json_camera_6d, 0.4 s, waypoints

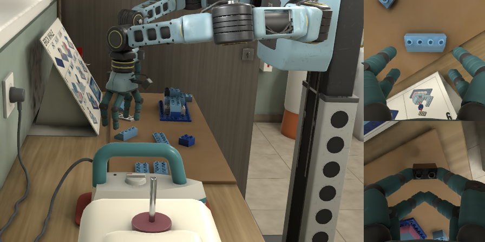R -185 -127 1800, -7 95 32, 30 -28 91, 25, tips 19 -19 130, 19 21 131, -19 5 125, -19 -5 125. L -165 -6 1419, -7 95 32, -51 24 -83, 76, tips 19 46 131, 19 -46 131, -19 -46 131, -19 45 131. Base. Camera 506, 6 -95 -31
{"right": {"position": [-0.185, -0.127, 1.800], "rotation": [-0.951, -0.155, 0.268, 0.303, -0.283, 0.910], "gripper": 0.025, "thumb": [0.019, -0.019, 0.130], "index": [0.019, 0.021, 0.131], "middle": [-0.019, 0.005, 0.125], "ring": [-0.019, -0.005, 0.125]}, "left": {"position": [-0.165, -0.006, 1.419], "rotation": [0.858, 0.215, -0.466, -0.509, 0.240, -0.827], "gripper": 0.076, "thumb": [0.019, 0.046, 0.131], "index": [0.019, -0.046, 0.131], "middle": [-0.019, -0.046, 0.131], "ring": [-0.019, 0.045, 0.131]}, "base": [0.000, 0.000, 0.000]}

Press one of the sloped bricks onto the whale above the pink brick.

{"right": {"position": [-0.050, -0.161, 1.707], "rotation": [-0.995, -0.083, 0.057, 0.080, -0.313, 0.946], "gripper": 0.010, "thumb": [0.019, 0.008, 0.117], "index": [0.019, -0.020, 0.106], "middle": [-0.019, -0.016, 0.111], "ring": [-0.019, 0.017, 0.111]}, "left": {"position": [-0.165, -0.007, 1.419], "rotation": [0.858, 0.216, -0.465, -0.508, 0.240, -0.827], "gripper": 0.076, "thumb": [0.019, 0.047, 0.131], "index": [0.019, -0.046, 0.131], "middle": [-0.019, -0.045, 0.131], "ring": [-0.019, 0.046, 0.131]}, "base": [0.000, 0.000, 0.000]}
